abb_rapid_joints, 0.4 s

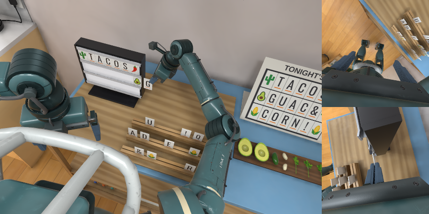R joints 74 41 -50 66 84 -90 -39, 615 -280 195, 24 39 -89, 85 -53 0, 1. L joints 131 15 -83 101 -48 98 -89, 289 -7 379, 0 0 -100, 0 -100 0, 110. Torso joints 419. Base. Camera 15 -125 832, 57 -19 -80, -24 -97 7
T_ROB_R: MoveAbsJ [74.4,41.2,-50.1,66.0,83.7,-90.2,-38.8], vmax, fine, tool0;
T_ROB_R: g_MoveTo 1.2;
T_ROB_L: MoveAbsJ [130.7,14.8,-83.4,100.5,-47.8,97.6,-88.8], vmax, fine, tool0;
T_ROB_L: g_MoveTo 110.0;
Set_torso [418.5];
Set_base [0.0,0.0,0.0];

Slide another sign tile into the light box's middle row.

T_ROB_R: MoveAbsJ [75.8,36.9,-51.0,62.6,82.0,-89.3,-38.1], vmax, fine, tool0;
T_ROB_R: g_MoveTo 0.2;
